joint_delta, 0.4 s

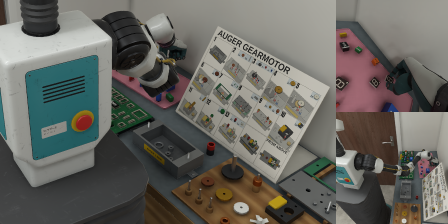R joints 28 37 52 5 -60 50, 477 -647 44, 0 0 -100, 46 -89 0, 8, tips 15 30 124, 16 62 125, 7 44 70, -10 40 63, -22 40 56. Torso joints 447. Base. Camera -884 334 1039, 66 -48 -58, -55 -83 6

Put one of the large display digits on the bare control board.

R515417618352249729492t501504499i500496499m500500500r500500500l500500500 B500500500
